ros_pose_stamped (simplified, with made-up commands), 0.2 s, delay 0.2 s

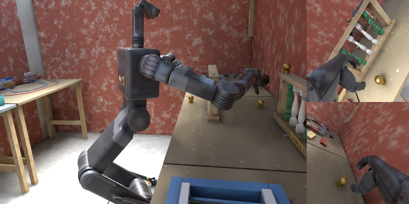R 690 -146 938, 45 28 -85, 71 46 53, 54, tips 15 12 124, 23 81 125, 7 82 125, -10 40 66, -21 39 60. L 425 204 946, 34 -6 -94, -55 80 -25, 54, tips 15 -12 124, 24 -81 125, 6 -82 125, -10 -40 66, -22 -39 59. Base. Camera -288 -1220 1267, 28 92 -27, 95 -31 -6
right_pose: {position: {x: 0.6904, y: -0.1456, z: 0.9377}, orientation: {x: 0.463, y: 0.842, z: 0.240, w: 0.138}}
right_gripper: {position: 0.0542}
right_thumb: {thumb_x: 0.0148, thumb_y: 0.0124, thumb_z: 0.1243}
right_index: {index_x: 0.0233, index_y: 0.0815, index_z: 0.1250}
right_middle: {middle_x: 0.0067, middle_y: 0.0816, middle_z: 0.1249}
right_ring: {ring_x: -0.0099, ring_y: 0.0403, ring_z: 0.0658}
right_little: {little_x: -0.0215, little_y: 0.0387, little_z: 0.0596}
left_pose: {position: {x: 0.4249, y: 0.2044, z: 0.9460}, orientation: {x: -0.305, y: 0.936, z: -0.084, w: 0.153}}
left_gripper: {position: 0.0544}
left_thumb: {thumb_x: 0.0155, thumb_y: -0.0118, thumb_z: 0.1243}
left_index: {index_x: 0.0239, index_y: -0.0809, index_z: 0.1253}
left_middle: {middle_x: 0.0061, middle_y: -0.0815, middle_z: 0.1251}
left_ring: {ring_x: -0.0099, ring_y: -0.0404, ring_z: 0.0656}
left_little: {little_x: -0.0217, little_y: -0.0395, little_z: 0.0592}
base: {forward: 0.0000, left: 0.0000, turn_left: 0.000}

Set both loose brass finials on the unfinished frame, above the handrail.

right_pose: {position: {x: 0.7189, y: -0.1255, z: 0.9098}, orientation: {x: 0.476, y: 0.826, z: 0.260, w: 0.150}}
right_thumb: {thumb_x: 0.0148, thumb_y: 0.0121, thumb_z: 0.1243}
right_ring: {ring_x: -0.0100, ring_y: 0.0404, ring_z: 0.0650}
right_little: {little_x: -0.0213, little_y: 0.0386, little_z: 0.0597}
left_pose: {position: {x: 0.4114, y: 0.2046, z: 0.9125}, orientation: {x: -0.296, y: 0.939, z: -0.095, w: 0.145}}
left_thumb: {thumb_x: 0.0154, thumb_y: -0.0119, thumb_z: 0.1243}
left_middle: {middle_x: 0.0060, middle_y: -0.0818, middle_z: 0.1253}
left_ring: {ring_x: -0.0099, ring_y: -0.0409, ring_z: 0.0651}
left_little: {little_x: -0.0214, little_y: -0.0395, little_z: 0.0590}
